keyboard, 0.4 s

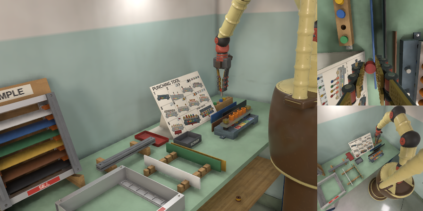R 342 482 1638, 0 100 0, 73 0 -69, 20. Base. Camera 1483, -2 33 94, 100 7 0

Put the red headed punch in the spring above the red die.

> s92 q1 x20
